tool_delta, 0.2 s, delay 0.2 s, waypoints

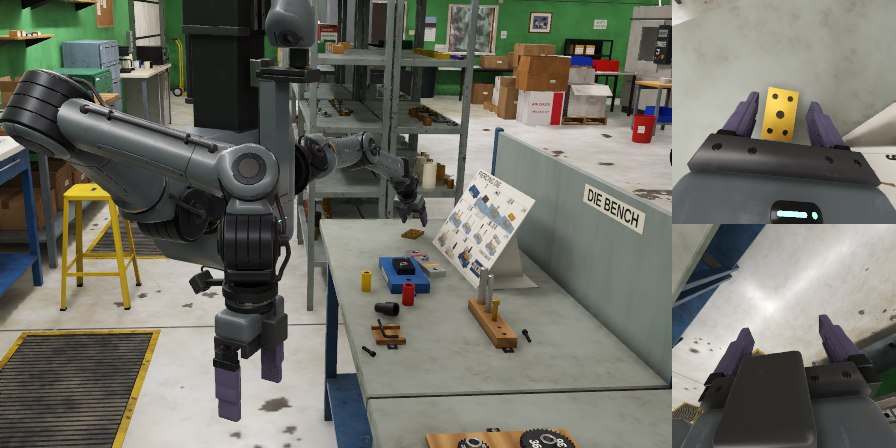R -99 468 772, 0 100 0, -42 0 -91, 94. L 298 674 2272, 29 82 50, 86 0 -50, 67. Base. Camera 730, 1 29 96, 100 -3 0

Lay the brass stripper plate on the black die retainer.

R500500500 L495500507500500500500 B500500500
